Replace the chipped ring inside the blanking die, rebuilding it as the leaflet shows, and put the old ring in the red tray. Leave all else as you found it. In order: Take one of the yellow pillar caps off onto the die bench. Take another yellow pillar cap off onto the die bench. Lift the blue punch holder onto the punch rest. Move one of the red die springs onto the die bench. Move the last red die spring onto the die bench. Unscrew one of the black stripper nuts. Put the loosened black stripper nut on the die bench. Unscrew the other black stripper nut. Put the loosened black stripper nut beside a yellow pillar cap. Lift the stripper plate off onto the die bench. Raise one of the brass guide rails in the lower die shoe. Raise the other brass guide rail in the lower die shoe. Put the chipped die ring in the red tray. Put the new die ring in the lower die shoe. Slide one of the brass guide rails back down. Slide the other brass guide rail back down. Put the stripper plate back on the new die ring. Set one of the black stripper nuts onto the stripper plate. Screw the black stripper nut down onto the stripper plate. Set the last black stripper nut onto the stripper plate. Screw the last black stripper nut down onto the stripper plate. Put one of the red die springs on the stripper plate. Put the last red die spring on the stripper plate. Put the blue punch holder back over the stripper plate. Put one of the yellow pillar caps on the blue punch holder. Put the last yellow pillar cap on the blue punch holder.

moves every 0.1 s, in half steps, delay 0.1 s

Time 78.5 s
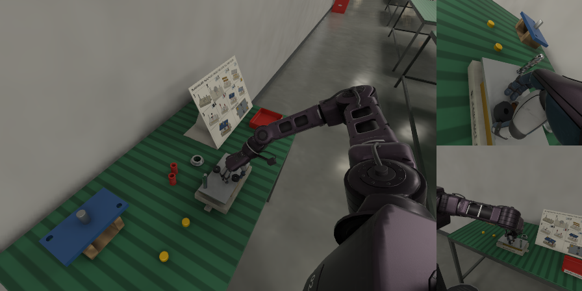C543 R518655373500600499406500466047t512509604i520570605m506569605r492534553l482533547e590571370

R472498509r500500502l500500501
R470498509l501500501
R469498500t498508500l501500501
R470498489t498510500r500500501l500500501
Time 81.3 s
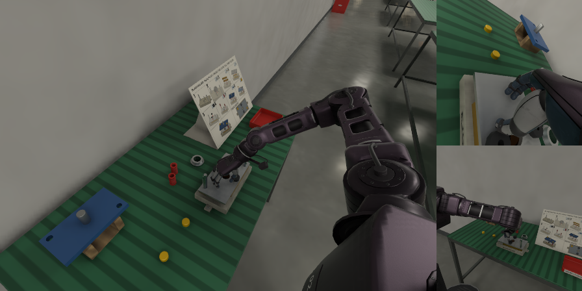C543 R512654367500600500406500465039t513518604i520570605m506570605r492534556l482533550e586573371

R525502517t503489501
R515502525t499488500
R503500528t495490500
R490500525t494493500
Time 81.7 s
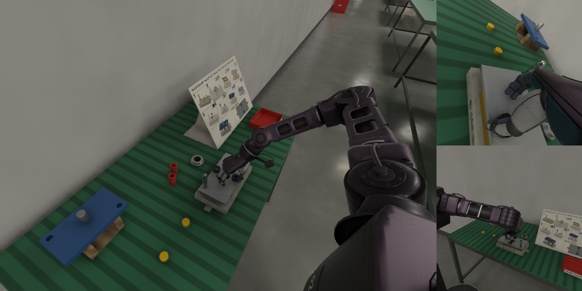C543 R516654371500600499406500466049t521508605i520570605m506570605r492534556l482533550e589571371

R479498519t492496500
R471498513t491500500
R469498503t491504500
R469498490t492508500
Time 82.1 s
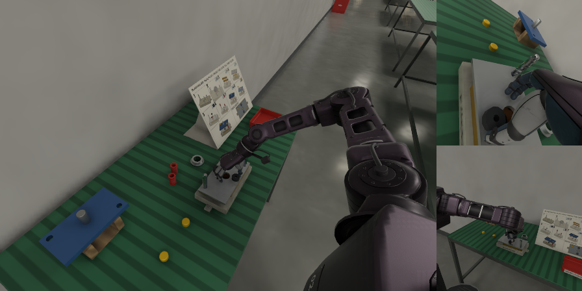C543 R513655374500600499406500466060t514498604i520570605m506570605r492534556l482533550e587572371

R474498481t496511500
R483498473t501512500
R494498467t505511500
R506498467t508509501
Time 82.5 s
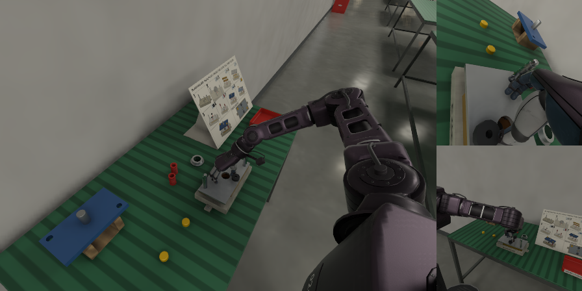C543 R509654372500600500406500466051t504506603i520570605m506570605r492534556l482533550e584574372

R520500472t510505501
R529502483t510500501
R529502493t509495501
Rt507490501
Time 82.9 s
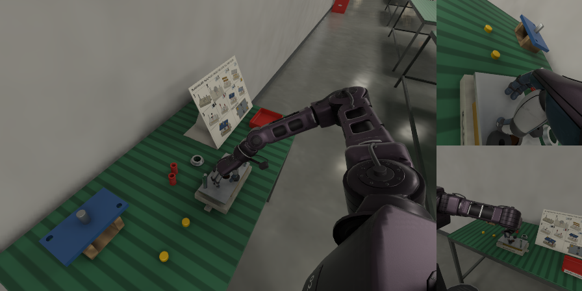C543 R512654367500600500406500466038t513519603i520570605m506570605r492534556l482533550e587572371

R508502499t503488501
Rt500488501
Rt497489500
R500500500t496493500
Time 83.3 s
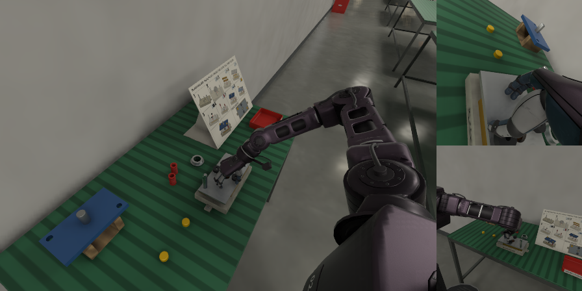C543 R514654367500600500406500466049t518508605i520570605m506570605r492534556l482533550e588572371

R506500505t495496500
R513498513t495498500
R512498520t495500500
R505498525t494501499
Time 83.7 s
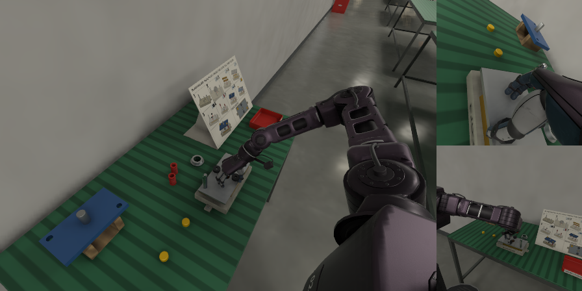C543 R516654369500600499406500466054t517503605i520570605m506570605r492534556l482533550e589571371

R494500523t494503499
R485500521t495504500
R476498514t496506500
R471498504t499506500
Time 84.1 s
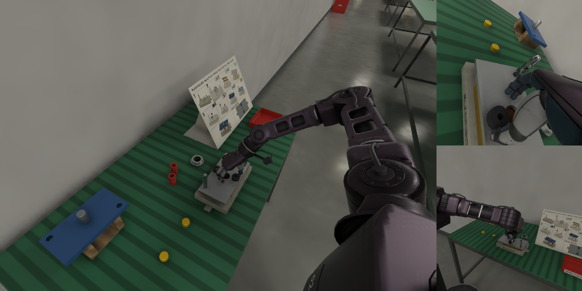C543 R515654374500600499406500466055t510503604i520570605m506570605r492534556l482533550e588572371

R471498492t500508500
R474498484t502506500
R482498475t504507501
R490498468t506506501
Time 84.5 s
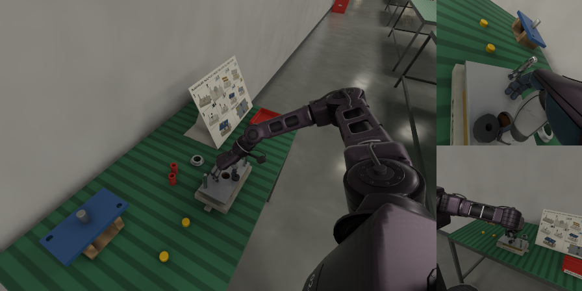C543 R510654373500600500406500466051t507507604i520570605m506570605r492534556l482533550e585573372

R502500466t507505501
R515500469t509502501
R526500477t509499501
R532500490t506496500
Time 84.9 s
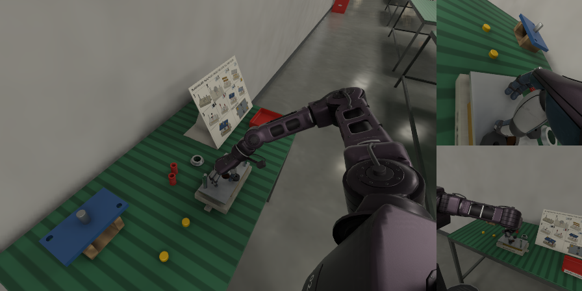C543 R510654368500600500406500466043t513515605i520570605m506570605r492534556l482533550e585573372

R529502503t502494500
R524502512t499493500
R515500520t497494500
R505500525t495495500
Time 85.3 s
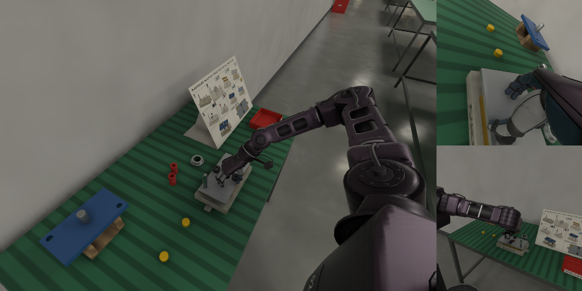C543 R516654369500600500406500466048t519509605i520570605m506570605r492534556l482533550e589571371

R495500525t494498500
R485498521t494501500
R476498514t495503500
R471498504t497505500
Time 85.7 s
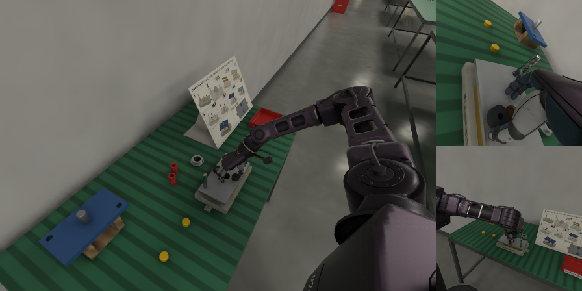C543 R515654374500600500406500466055t512503604i520570605m506570605r492534556l482533550e588572371

R471498492t500506500
R474498481t502506500
R485498475t504505500
R494500469
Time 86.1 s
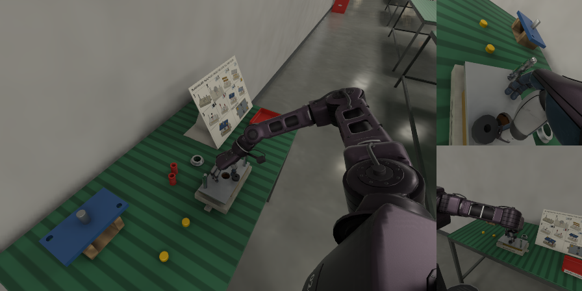C543 R510654373500600500406500466049t508508604i520570605m506570605r492534556l482533550e585573372

R505500468t506501500
R516500471t506498500
R525502479t505495500
R532502490t503493501
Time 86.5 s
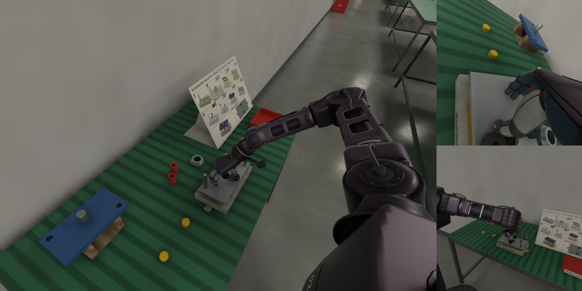C543 R510654368500600500406500466042t513515604i520570605m506570605r492534556l482533550e585573372

R532502502t501491501
R526500513t498491500
R515500520t496493500
R508500525t495502500i500496500m500497500
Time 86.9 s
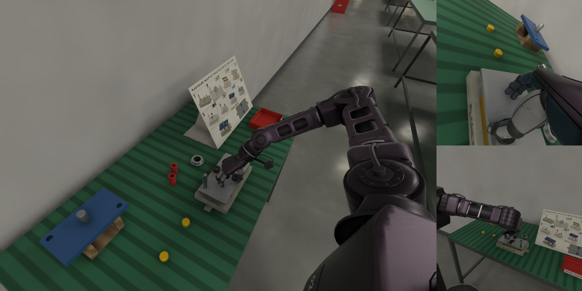C543 R516654369500600500406500466051t517506604i520570605m506570605r492534556l482533550e589571371

R512500523t496507500i500497500m500498500l500500499
R525500517t498517499i500494500m500495499r500500498l500500498
R524500509t500524497i499492499m500492498l501500498
Rt501524495i499488499m499488498r500500497l501500498
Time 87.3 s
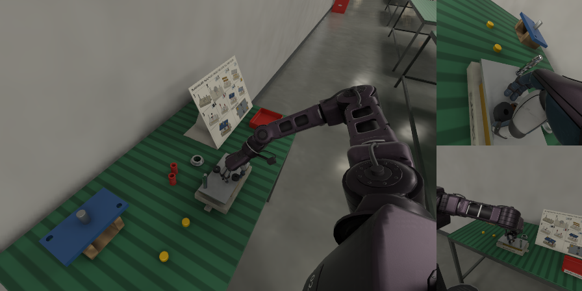C543 R519654373500600500406500466038t513515604i520565605m506566604r492534555l482533549e591570370

Rt499493500i500503500m500502501r500500501l500500501
Rt499487501
Rt499485501i501508500m500507501
Rt500494501i500503501
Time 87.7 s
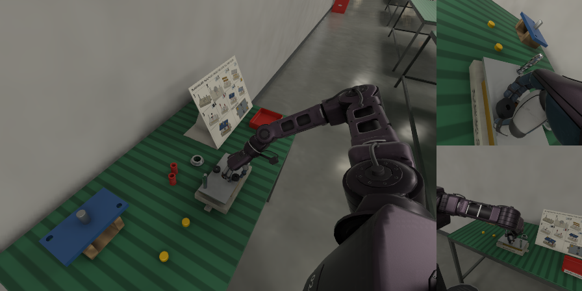C543 R520654374500600500406500466039t513513604i520565605m505565605r492534555l482533549e591570370

Rt500503500i500497500m500498500
Rt500509500i500497500
Rt500504500m500498501
Rt500507499i500497500m500497500
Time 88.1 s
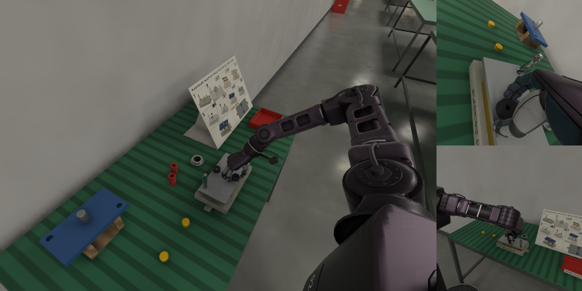C543 R520654374500600500406500466037t513515604i520565605m505565605r492534555l482533550e591570370

Rt500501500i500498500m500498500
Rt500510500i500488500m500488500
Rt500505500i500497500m500497500
Rt501514497i499494499m500494498r500500498l500500498
Rt502521493i499492497m500492496l501500498
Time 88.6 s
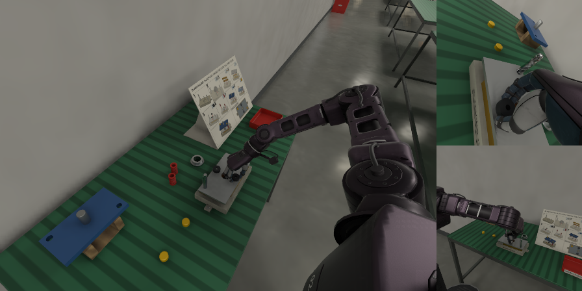C543 R520654374500600500406500466025t513520605i520558605m505558605r492534555l482533550e591570370

Rt502521493i499491497r500500497
Rt502522493i499489497m499489497l501501498
R497494497m499489496r500500498
R497490497r500500498l500500498
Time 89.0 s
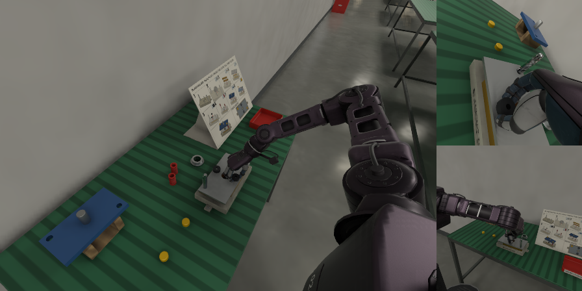C543 R520654374500600500406500466021t512522604i520557605m505556605r492534552l483533547e591570370

R497490497t503523492r500500498l500500498
Rm500491497r500500498
hold
Rr500501498l500501498
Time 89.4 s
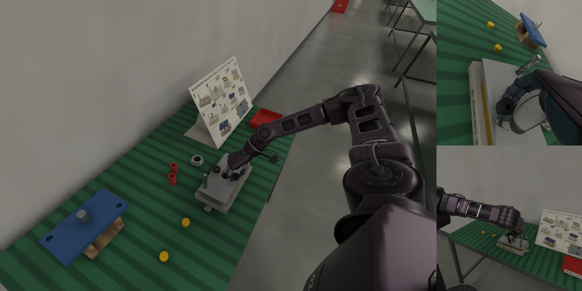C543 R520653374500600500406500466021t512522604i520557605m504556605r492534550l482534545e592570370

hold
R498490496
R494470495501502498500
R482446488501508498500r499501499l500501500
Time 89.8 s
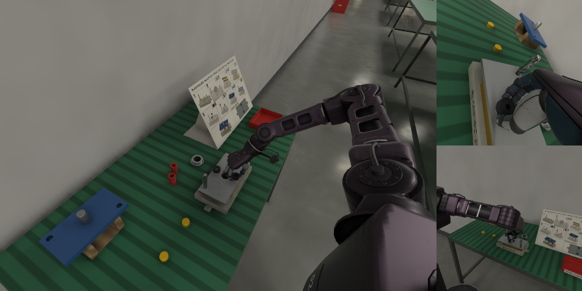C543 R520652374500600500406500466021t512523604i520557605m505556605r492534548l482535543e592569370

R461428476500516500500
R442420466500524500500
R428416459500530500500
R418426454500534500500
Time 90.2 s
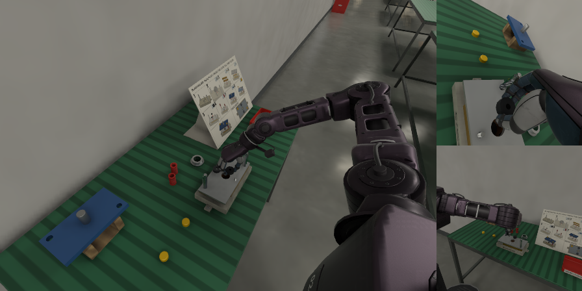C543 R512638369500600500403500477021t512523604i520557605m505556605r491535547l482535543e594567369

R409452450498540499500
R404482447500542500500
R405510449499542502500
R414536453500538503500
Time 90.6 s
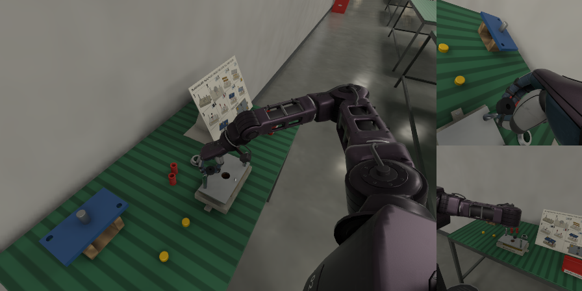C543 R495631360501600500400501503021t512523604i520557605m505556605r491535547l482536543e584571372

R422560457499536502500
R426576458500534500500e401564495
R429586458500532500500e402568485
R429590458502532501500
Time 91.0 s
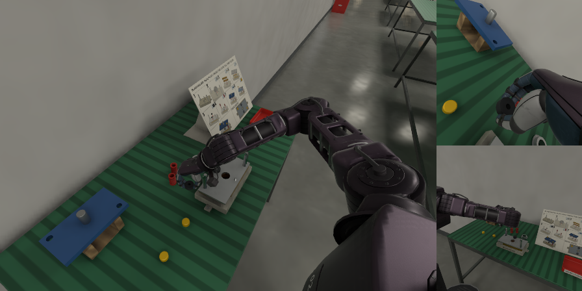C543 R479642352500600499404500526021t512523604i520557605m505556605r491535547l482536543e565582373

R430590459500530500500
R439586464500528500500
R459584474501520498500
R480574484
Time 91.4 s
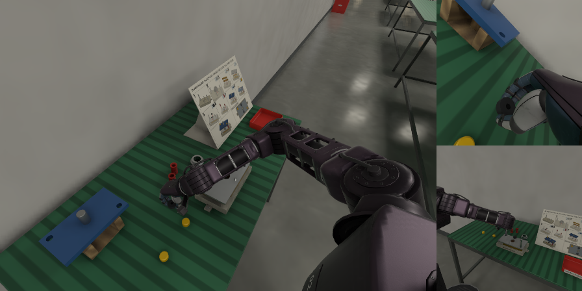C543 R466659344500600499411500545021t512523604i520557605m505556605r491535547l482536543e547597367

R495556493
R503534497500502500500
hold
R501504498
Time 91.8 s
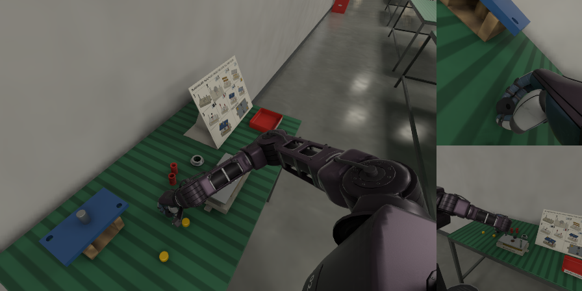C543 R464668343500600499412500547021t512523604i520557605m505556605r491535547l482536543e543604362

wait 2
Rt501519494i498490497m500492497r500501500
Rt500508498i499496499m500497499
Rt500499500i500501500m500501500r500499500
Rt500497500i501503500m500503500r500499500
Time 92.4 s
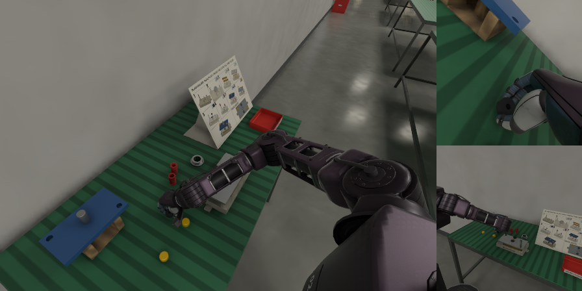C543 R464669343500600499412500547021t512522604i520557605m504556605r491536547l482536543e543604362

Rt500496500i500505500m500504500
R501500498t500490500i500510500m500510500r500500502l500498502
Rt500492500i500506500m500508500r500499505l500499503
Rm501506500l500498504
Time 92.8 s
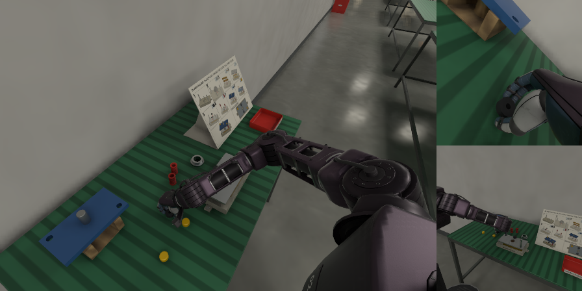C543 R464669343500600499412500547033t512517604i520563605m504562605r491535548l482535543e543604362

Rl500499502
Rm501500500r500500502l500500501
Rl501500501
Rr500500502
Rl500500501
Rr500500502l500500501
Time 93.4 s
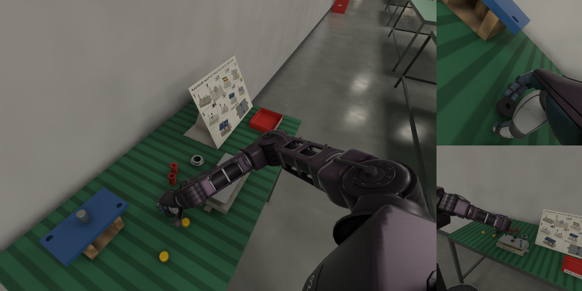C543 R464669343500600499412500547042t512512604i520567605m506567605r491534554l482533548e543604362

Rl500500501
Rl500500501
R500490497
R501466498m499499501
R506442505l501500501e508468519
R520424519500506500500e523454529
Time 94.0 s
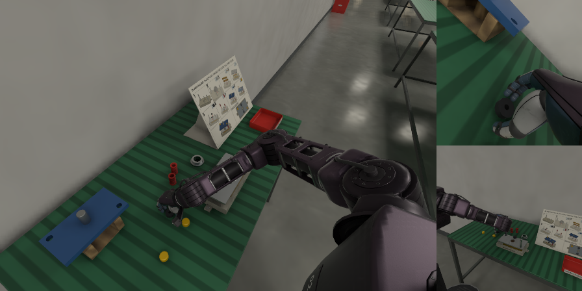C543 R464666343500600499412500547042t512512604i520567605m505567605r491534556l482533549e543603363

R536416535500510500500m500500499
R551412549500514500500
R556412555500516500500
R559412558501516498500
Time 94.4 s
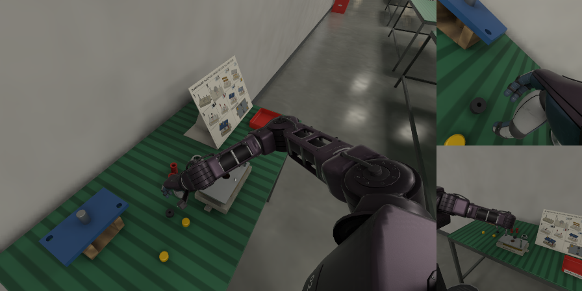C543 R470651350500600499415500552042t512512604i520566605m505566605r492534556l482533550e550594369

R556416558501516498500
R556422555500516500500
R559440558500518500500
R565470566500520500500
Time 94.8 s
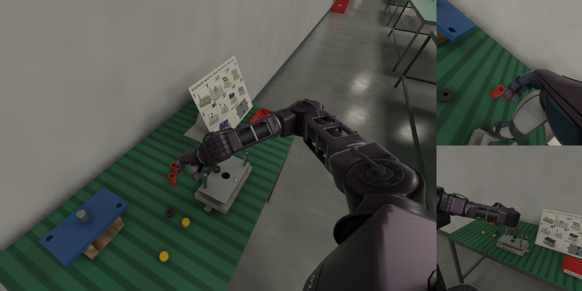C543 R481635361500600500421500561042t512512604i520566605m505566605r492534556l482533550e563583373

R570504572500520497500
R570540570500520497500
R562560563500518500500
R551562552500514500500
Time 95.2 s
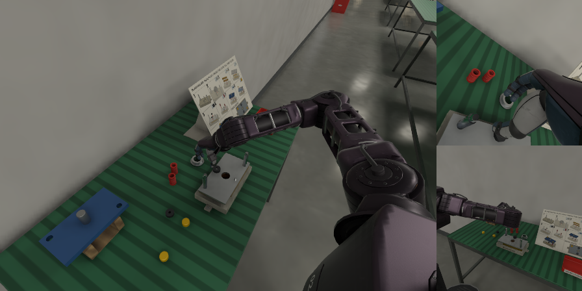C543 R495634375500600499430501571042t512512604i520566605m505566605r492534556l482533550e576577373

R537546537500510500500
R519524518
hold
R500500497
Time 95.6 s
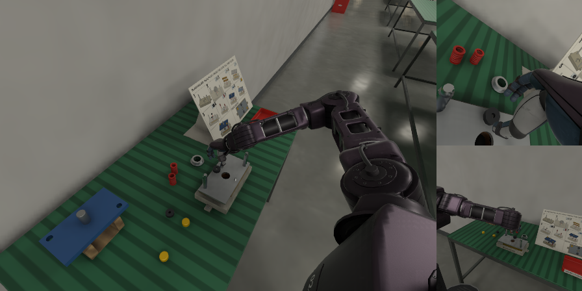C543 R502643383500600499435501576042t512512604i520566605m505566605r492534556l482533550e581576372

hold
hold
Re496494502
Re495486503
hold
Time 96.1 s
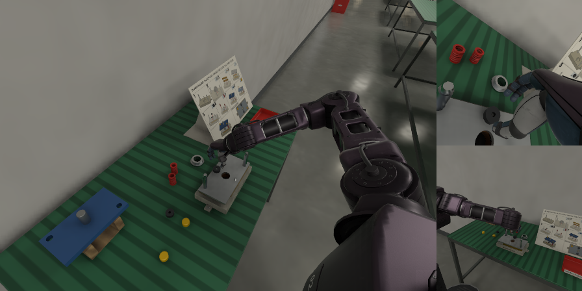C543 R503644383500600499436501576042t512512604i520566605m505566605r492534556l482533550e581576372

Re492486504
hold
Re491482505
hold
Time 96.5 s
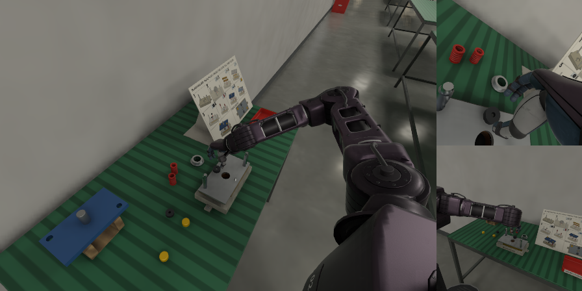C543 R502643383500600499436500576042t512512604i520566605m505566605r492534556l482533550e580573373

Re491480505
Re491480505
Re488478506
Re488480506
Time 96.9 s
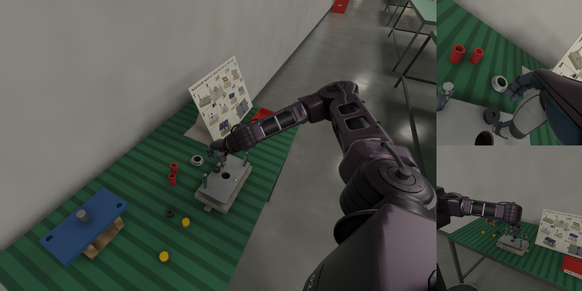C543 R502643383500600499436500576042t512512604i520566605m505566605r492534556l482533550e578569374

hold
hold
hold
hold
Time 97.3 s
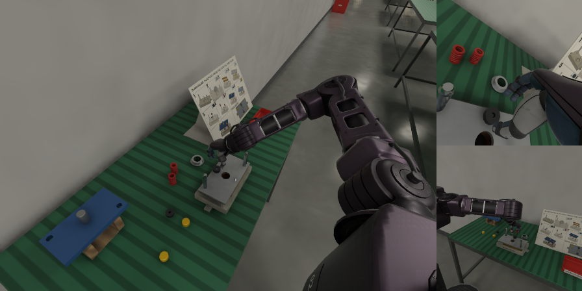C543 R502643383500600499436500576042t512512604i520566605m505566605r492534556l482533550e577567374

hold
R500518500
R500536500
R500546500e484520500
R500544497e487526500
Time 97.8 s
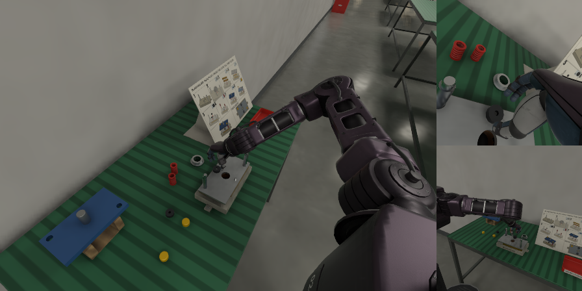C543 R503648383500600499435501576042t512512604i520566605m505566605r492534556l482533550e575567374

R500538497e490524500
R500528497
R501516498
hold
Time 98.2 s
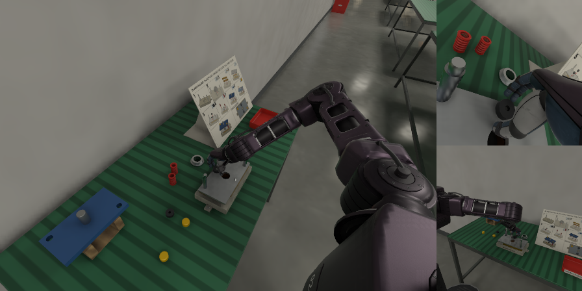C543 R503655383500600499436501576042t512512604i520566605m505566605r492534556l482533550e573572374

hold
R500498497t501506500i500494500m500495500
Rt501512500i500488500m500489500
Rt500512500i500488500m500489500
Rt500505500i500498500m500495500
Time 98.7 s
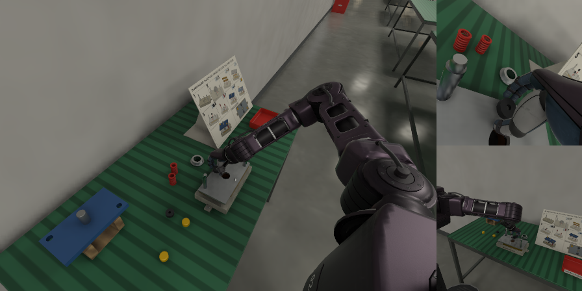C543 R503655383500600499436501576031t513517604i520561605m505561605r492534556l482533550e573572374

Rt500504499i499499499m500499499r500500499
Rt501514496i499495498m500495497r500500497l500500498
Rt502521493i498490497m500491496
hold
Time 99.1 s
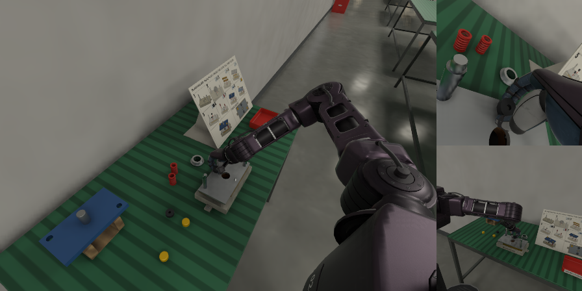C543 R503655383500600499435501576022t513522604i520557605m505558605r492534554l482533549e572572374

Rt502521493i499488497m500488496r500500498l501500498
Ri499488497r500500498
Rr500500498l500500498
Ri498490497r500500498l500500498
hold
Rt502522492r500500498l500501498
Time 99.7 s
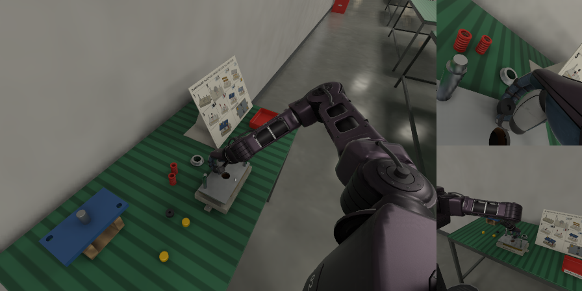C543 R503655383500600499435501576021t513522604i520555605m505557605r492534550l482533545e572572374

R500498500503492500500
R500498500502478501500
R500498500500464500500r500501499l500501499
R498498499500452500500
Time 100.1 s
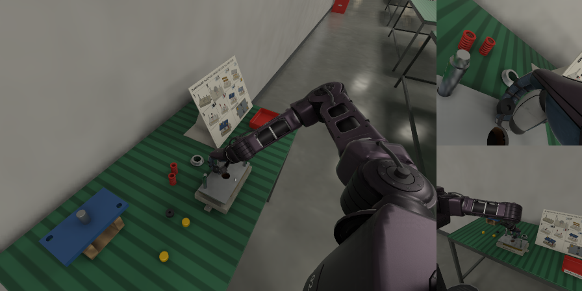C543 R503655383500600500429500570021t514522604i520556605m505556605r492534549l482534544e573572374

R498498499500446500500
R500498497500444500500e521498496
R500500497500444500500t500522492m500490496r500501499
R500500497500442500500e507500498
